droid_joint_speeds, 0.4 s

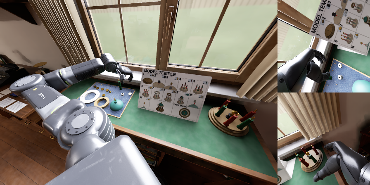R joints 70 50 -62 78 -78 41 -146, 627 -196 199, 1 80 -60, 100 -4 -4, 96, tips 15 -12 123, 21 106 124, 4 106 125, -13 107 122, -28 104 102. L joints 94 116 -87 120 70 -58 6, 307 575 190, -1 30 -95, -100 -4 0, 39, tips 15 -20 124, 24 -74 126, 6 -74 126, -10 -40 66, -21 -39 60. Torso joints 267. Base. Head 54 41. Camera 71 69 582, 41 61 -68, 80 -59 -5

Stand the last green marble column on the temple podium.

[0.00, 0.00, 0.00, 0.00, 0.00, 0.00, 0.00, 0.00, 0.000, 0.000, 0.000, 0.000, 0.000, 0.000, 0.000, 0.000, 0.000, 0.000, 0.000, 0.000, 0.000, 0.000, 0.000, -0.08, -0.15, -0.04, -0.31, -0.38, -0.13, 0.65, 0.59, 0.000, 0.000, 0.000, 0.000, 0.000, 0.000, 0.000, 0.000, 0.000, 0.000, 0.000, 0.000, 0.000, 0.000, 0.000, 0.000, 0.000, 0.000, 0.000, 0.00, 0.00]
